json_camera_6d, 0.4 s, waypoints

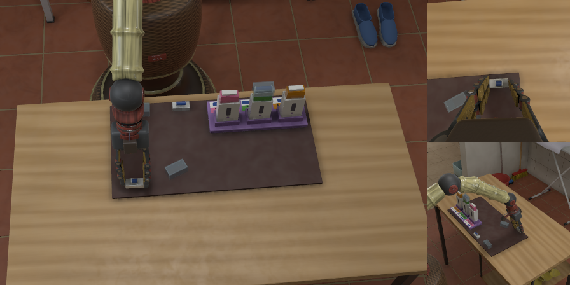R -212 93 1748, -2 75 66, -100 4 -7, 48. Camera 2442, 4 -51 -86
{"arm": {"position": [-0.212, 0.093, 1.748], "rotation": [0.074, 0.663, -0.745, -0.997, 0.036, -0.067], "gripper": 0.048}}

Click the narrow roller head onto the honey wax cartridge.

{"arm": {"position": [-0.191, 0.027, 1.652], "rotation": [0.084, 0.668, -0.740, -0.996, 0.041, -0.076], "gripper": 0.037}}
